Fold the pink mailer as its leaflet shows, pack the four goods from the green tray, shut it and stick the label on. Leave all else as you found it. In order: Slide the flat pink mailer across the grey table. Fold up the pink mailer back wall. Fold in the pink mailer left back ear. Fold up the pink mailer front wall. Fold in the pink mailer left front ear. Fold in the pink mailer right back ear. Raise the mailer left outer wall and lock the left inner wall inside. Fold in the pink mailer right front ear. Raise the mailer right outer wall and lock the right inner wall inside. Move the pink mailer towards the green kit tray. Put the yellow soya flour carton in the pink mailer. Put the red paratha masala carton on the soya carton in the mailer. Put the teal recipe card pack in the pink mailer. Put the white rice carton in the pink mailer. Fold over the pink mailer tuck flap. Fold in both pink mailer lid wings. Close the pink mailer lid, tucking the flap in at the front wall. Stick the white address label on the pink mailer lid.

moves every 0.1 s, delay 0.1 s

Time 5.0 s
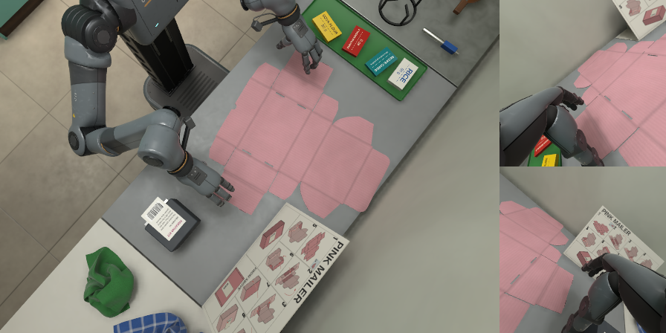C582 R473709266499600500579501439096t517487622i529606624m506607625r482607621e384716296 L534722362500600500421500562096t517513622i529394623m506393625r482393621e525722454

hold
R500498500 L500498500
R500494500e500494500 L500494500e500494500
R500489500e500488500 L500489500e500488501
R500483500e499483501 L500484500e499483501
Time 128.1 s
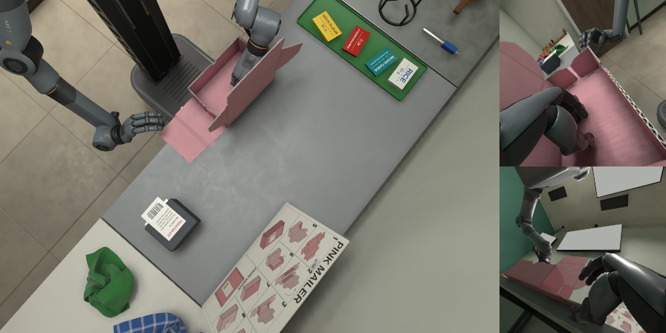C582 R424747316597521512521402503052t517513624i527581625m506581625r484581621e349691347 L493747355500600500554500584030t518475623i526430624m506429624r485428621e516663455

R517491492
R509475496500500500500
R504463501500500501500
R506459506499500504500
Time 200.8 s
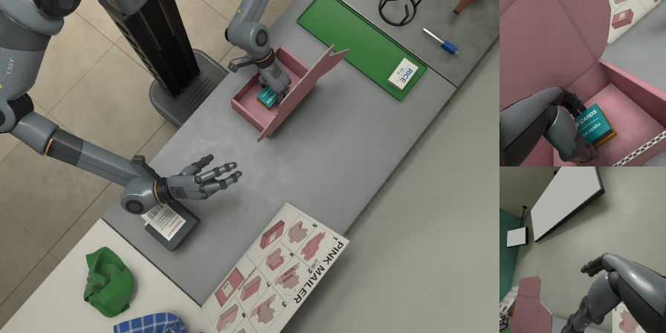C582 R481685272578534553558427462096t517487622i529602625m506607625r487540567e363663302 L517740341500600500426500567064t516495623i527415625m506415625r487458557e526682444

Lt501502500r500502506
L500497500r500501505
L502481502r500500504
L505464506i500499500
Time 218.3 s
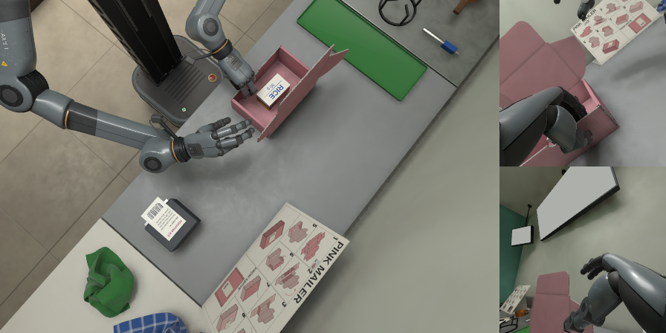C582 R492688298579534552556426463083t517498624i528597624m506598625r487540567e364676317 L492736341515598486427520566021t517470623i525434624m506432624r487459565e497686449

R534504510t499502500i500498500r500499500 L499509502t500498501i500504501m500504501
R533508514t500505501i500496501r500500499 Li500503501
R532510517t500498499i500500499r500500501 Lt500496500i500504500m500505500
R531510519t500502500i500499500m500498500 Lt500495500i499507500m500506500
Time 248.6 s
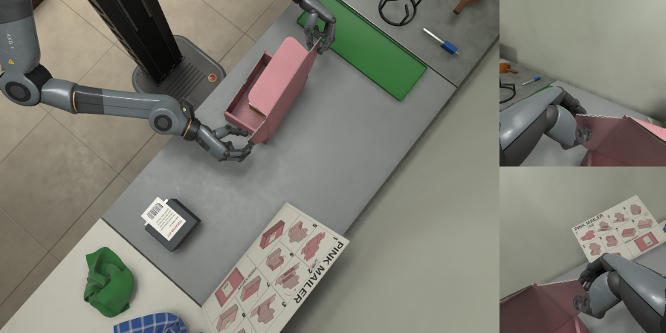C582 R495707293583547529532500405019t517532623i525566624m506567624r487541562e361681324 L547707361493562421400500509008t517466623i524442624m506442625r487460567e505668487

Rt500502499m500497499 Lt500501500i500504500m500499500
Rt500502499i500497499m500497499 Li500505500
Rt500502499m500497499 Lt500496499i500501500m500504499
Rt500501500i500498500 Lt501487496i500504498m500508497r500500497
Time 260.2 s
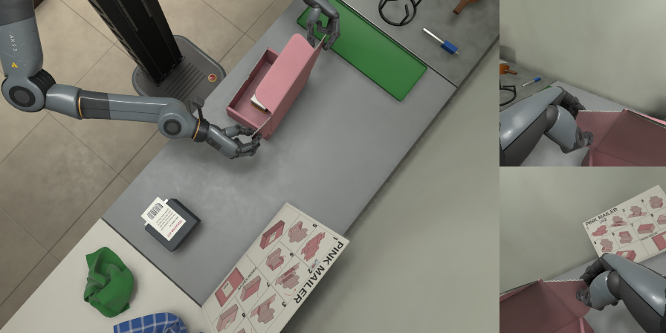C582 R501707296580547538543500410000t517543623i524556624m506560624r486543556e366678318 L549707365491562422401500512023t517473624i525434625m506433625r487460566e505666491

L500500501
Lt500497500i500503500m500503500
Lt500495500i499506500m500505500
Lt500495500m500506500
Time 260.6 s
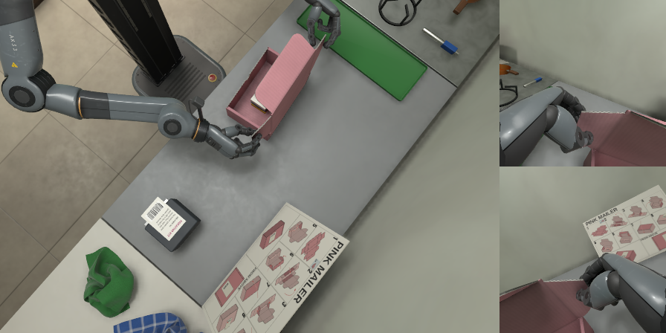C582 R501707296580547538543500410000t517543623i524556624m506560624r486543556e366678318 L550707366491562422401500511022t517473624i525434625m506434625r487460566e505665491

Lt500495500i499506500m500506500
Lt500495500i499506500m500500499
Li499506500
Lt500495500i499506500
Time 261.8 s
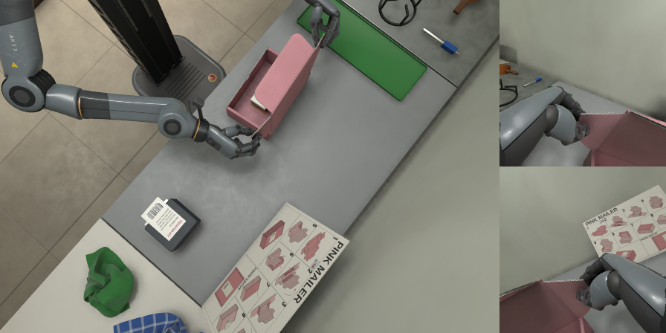C582 R501707296580547538543500410000t516543623i524556624m506560624r486543556e366678318 L549707366491561422401500512000t516459623i524447625m506440623r487460564e505665491

Lm500506498r500500497
hold
Lr500500497
hold
hold
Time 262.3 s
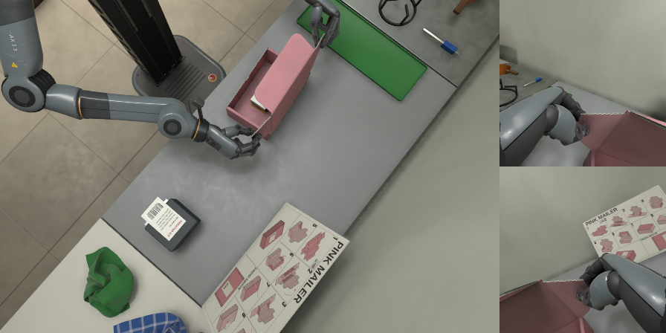C582 R501707296580547538543500410000t516543623i524556624m506560624r486543556e366678318 L549707366491561422401500511000t516459623i524447625m506441623r487460560e505665491

Rt504517493i499490496 Lr500499498
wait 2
R498499501500506500500 L499500500500494500500r500499499
R498499503500512500500 L498500500500488500500
R497499504500514500500 L498500500500486500500
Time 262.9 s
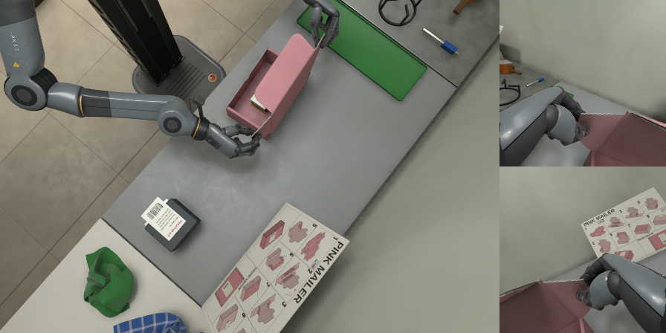C582 R501707296581547535540500408000t517543623i524556624m506560624r486543556e366679320 L550707366493562421400500508000t516459623i524447625m506441624r487459557e504666491

R497499503500515500500 L498500499500486500500
R497498503500515500500e505520527 L498499498500486500500
R497498504500514500500 L497499497500487500500t505481493r500499499
R496498507500513499500 L495499496500491500500
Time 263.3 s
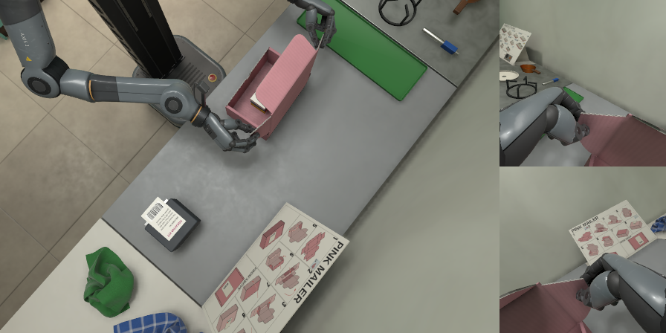C582 R500707297587547515517500402000t516543623i524556624m506561624r486543556e368689332 L549707365511561422401499485000t516460623i524448625m506440624r487458557e501674487

R494498510500511499500 L493498495500495500500
R495497512500508500500 L490497494
R496497514500505500500 L489497493500502499500e501501496
R498498516t505515493i499488495m500491496 L488498492e502500497
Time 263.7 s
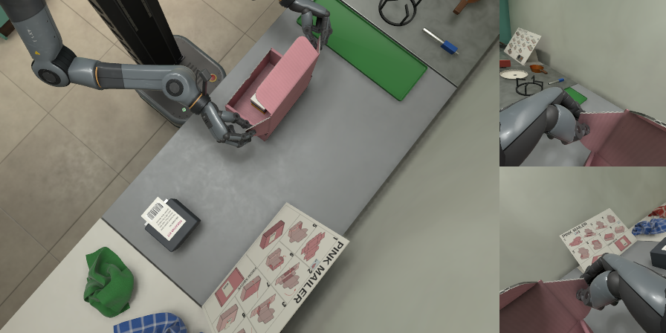C582 R498707300588548502502499400000t517544622i524557624m506561624r486543556e369695342 L546706363516562423402500479000t517458623i524446625m506440624r486457556e499678483

R500499517501501499500 L487499491499503500500
R501499517m500494498 L485499491t504484493i499517493
R502498516500500500500e501502505 L486499492
R502498512t503518493m500498500e502500501 L490499495500502500500
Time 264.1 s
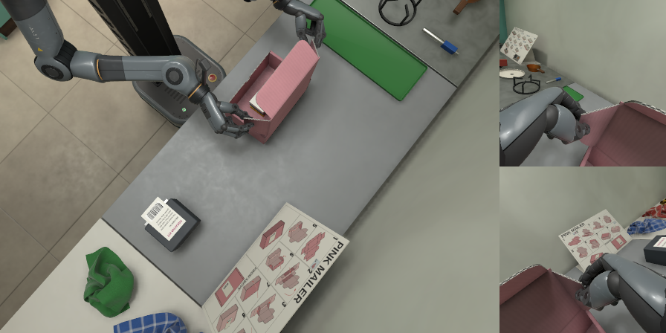C582 R497706306588547499499500400000t518542623i524558624m506556622r486543556e369697347 L542706361515561422402500481000t518458623i524445626m506443623r486457556e499679482

Re501500500 Lm500502499
R503500504 Lt503482493i499516494
hold
Rt501516493i499488496m500500499 L497500497t502484493i499515494m500499500
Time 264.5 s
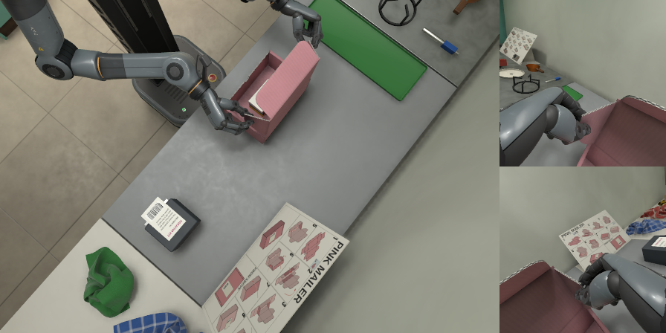C582 R497706307588547499498500400000t519542623i525559624m506557623r486543556e369697348 L540706360514562423402500482000t518459623i524444626m506444622r486457556e498679481

R505500504t501513494i499489496m500501500 L493501495500499500500t502487495i499514495m500498501
R507501506t500511496i499490497m500502501 L489501492500497500500t501489496m500497501
R507501507t500510496i499490497m500502501 L487500489499498500500t501491497i499513495m500500499
R507500508t500509497i499491497m500499499 L487499488499498500500t500492497m500500499
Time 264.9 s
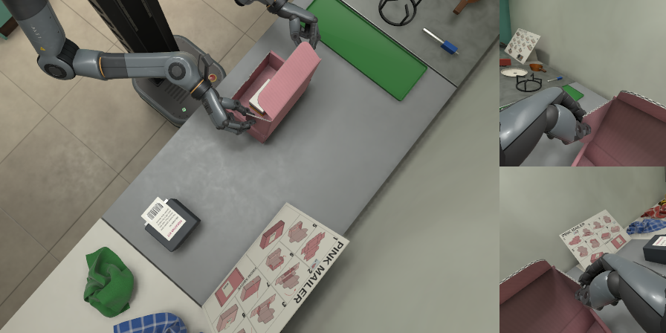C582 R498707308588547498498500400000t519542623i525559625m506558623r486543556e370698348 L539707359517562423402500479000t518460623i524444626m506442623r486457556e497681479

R507499509500499499500t500508497m500499499 L488500488500498500500i499512496m500501500e499506487
R507499510500500499500 L488500488500499500500m500499501
R508500511500500500500t499508497i499490497 L489501487500500501500t498490497
R508500511500500500500m500500501 L489501486500500501500
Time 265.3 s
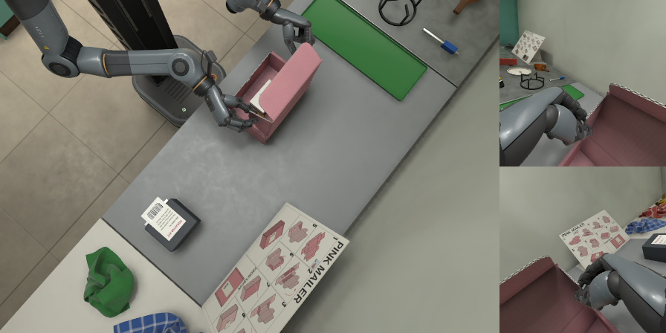C582 R500707310588547496495500400003t519541624i525562625m506559623r486543556e372698350 L534706355522561424404500473004t520463624i525441627m506442623r486457556e496684474

Ri499489497 L491501489t497491497
Rt498508497
hold
L497501496t497488496
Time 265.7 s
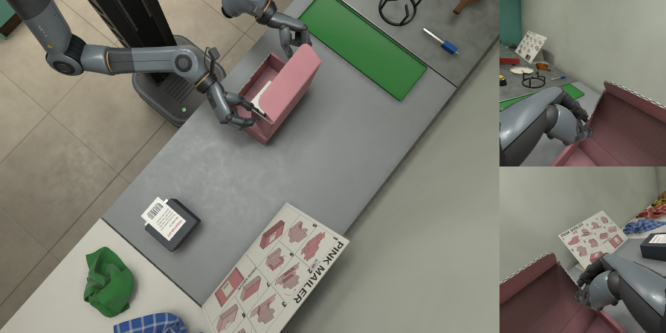C582 R501707311588547494493500400006t519540624i525564626m506560624r486543556e374699352 L533706353523562425404500471008t520465625i525439627m506442623r486457556e495686470

hold
R504500506m500499499 L496502496t497489496i499515495
R501503509t498507498i499488497 L493505497m500499500
R497507512m500500499e492499501 L489509499t496490497i499514495
R495509513t499506498e490499501 L487511502t496490497r500500501
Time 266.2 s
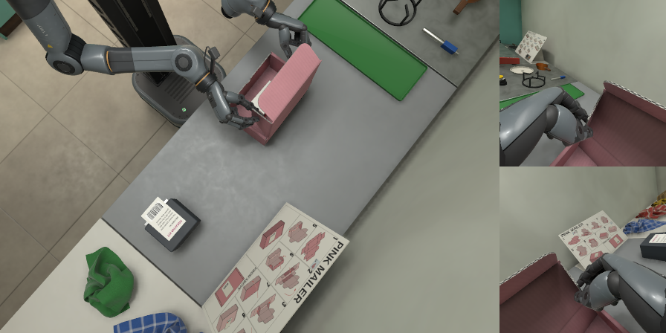C582 R500708312588547494493500400007t518539624i525565626m506560624r486543556e374699352 L532707353523562425404500471008t519465625i525439627m506442623r486457556e495687470

R494511511i499487496r500500501 L488514504i499514496
R494513509 L490515504t499491498m500499501
R495513508500496500500t501507498 L491516504500504501500r500501501
R494514506500495501500i499488497r500500501 L492517505501505501500
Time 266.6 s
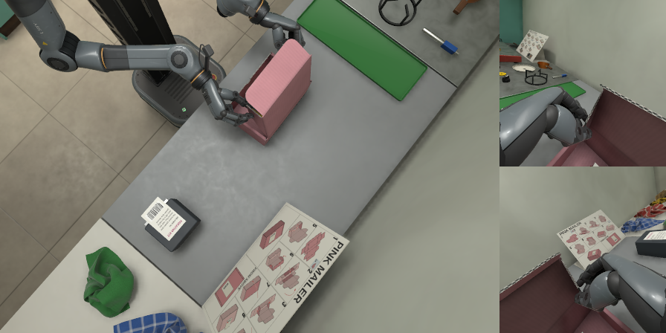C582 R496711315588547494494500400009t516537624i525565626m506560623r486543557e369699355 L528710356523561424404500471010t517466625i525439627m506441623r486457557e492688473

R494515505501494501500 L494517506501505501500t500489497e500496512
R495516504501494500500t502508498 L496517506501505501500e502494512
R495516502500493500500 L497517506501506501500
R495516501500493501500 L498518506500507501500
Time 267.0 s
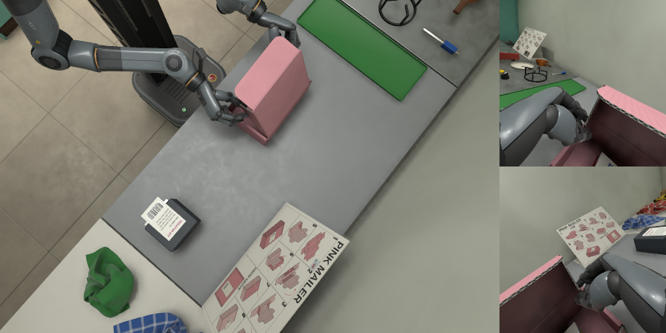C582 R492716317589546498498500400009t516537624i525564626m506560623r486543558e364698355 L526716359520561423403501475010t517467625i525441627m506440624r487458558e491686478

R495516500500494501500 L498517506500507501500
R498511501501495501500 L499512503
hold
hold
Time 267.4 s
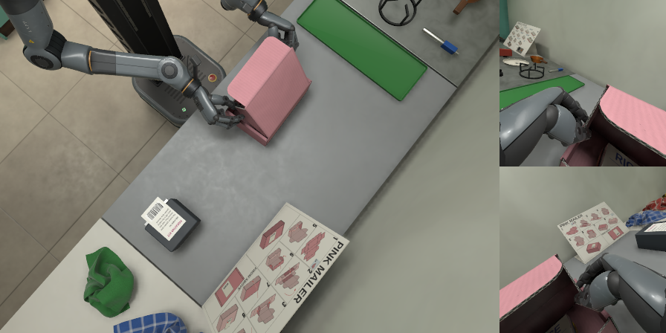C582 R490721317588547503504499400008t517537624i525562626m506560623r486543558e360697355 L525721362515561422402500482009t516466625i524442627m506440624r487458558e491685483

hold
R501506499500497500500 L497507499501500501500t502490498r500500501
R499509496500496500500r500499501 L494510499501499501500t502493498i499508497
R499508497i499492498e497497491 L495508499t500498499i500502499
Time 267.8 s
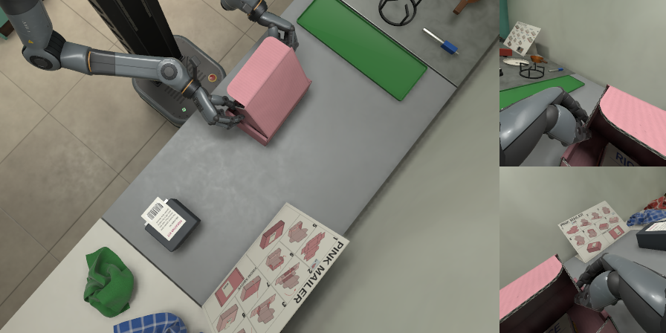C582 R490722317588547505505500400008t517537624i525562626m506560623r486543558e360697354 L525721362515561422402500482008t516466625i524442627m506440624r487458558e490685483

Rt501507498e499498492 Lt499504500i500496501r500500499
Rr500500501 Lt499506501i501493502m500498500r500500499
L501501500500500500500t500506501i501494501m500497500
Rr500500501 Lt500505500i500496500m500496500
